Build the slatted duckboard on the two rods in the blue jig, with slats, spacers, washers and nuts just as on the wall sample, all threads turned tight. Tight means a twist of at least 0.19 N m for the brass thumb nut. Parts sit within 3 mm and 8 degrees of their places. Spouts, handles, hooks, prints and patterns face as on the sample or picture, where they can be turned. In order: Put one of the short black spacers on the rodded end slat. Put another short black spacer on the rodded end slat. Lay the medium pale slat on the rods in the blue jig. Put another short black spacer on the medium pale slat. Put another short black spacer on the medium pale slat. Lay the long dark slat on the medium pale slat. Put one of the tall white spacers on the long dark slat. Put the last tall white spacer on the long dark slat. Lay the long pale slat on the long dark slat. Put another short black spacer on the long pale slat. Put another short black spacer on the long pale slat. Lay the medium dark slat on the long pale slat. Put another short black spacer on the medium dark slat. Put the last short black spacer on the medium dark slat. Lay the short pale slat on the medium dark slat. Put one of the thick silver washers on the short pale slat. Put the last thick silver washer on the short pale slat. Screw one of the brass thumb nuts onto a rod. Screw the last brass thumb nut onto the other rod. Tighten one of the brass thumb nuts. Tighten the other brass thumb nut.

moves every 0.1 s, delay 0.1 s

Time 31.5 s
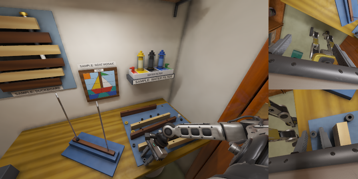C528 R516641311444580476462501592031e606566298 L420536258500600500585500553110e388507199 E468529

hold
hold
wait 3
R500492500
R500482500
R500467500
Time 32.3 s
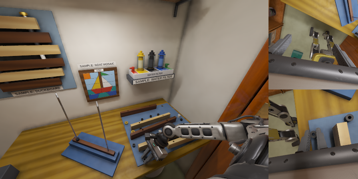C528 R516638312444580477462500592017e607563299 L420536258500600500585500553110e388507199 E468529

R499456500
R495450501
R489450501499499500500
R481451502
R476453503500499500500
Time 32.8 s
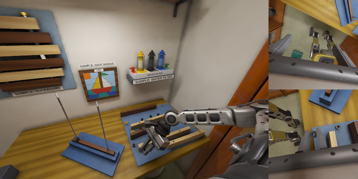C528 R513614312445580477461500592017e609551302 L420536258500600500585500553110e388507199 E468529

R473455503500498500500
R472456503
R472456504500499501500
R473455504500499501500
R473455503
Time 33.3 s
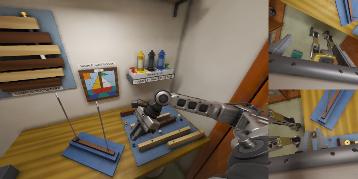C528 R499590314445580476459500591017e595563312 L420536258500600500585500553110e388507199 E468529

R472455503500498500500
R472455504
R472455504500499500500
R473455503500499500500
R473455503500499501500
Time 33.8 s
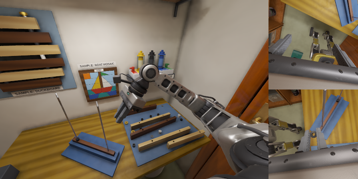C528 R484565315446580474457500590017e570561326 L420536258500600500585500553110e388507199 E468529

R473455503500499501500
R473457503500499500500
R476467503500499500500
R480479503500499501500
R488495502
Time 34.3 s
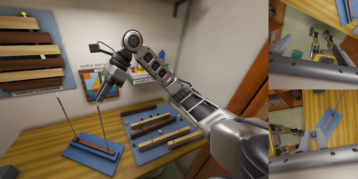C528 R470544317447580473455500589017e550550332 L420536258500600500585500553110e388507199 E468529

R496507501
R500508500
R500503500500500500500
hold
hold
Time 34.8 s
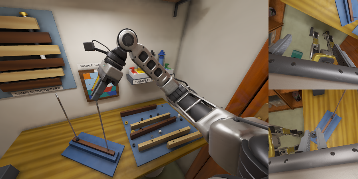C528 R468546317446580472454500589017e550551331 L420536258500600500585500553110e388507199 E468529

R500504500
R500509499
R500512500
R500512500
R500511500
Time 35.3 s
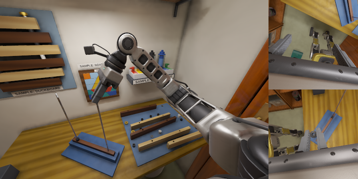C528 R468549317446580472454500589017e551554331 L419536258500600500585500553110e388507199 E468529

R500511500
R501510500
R501509500
R500506500
hold
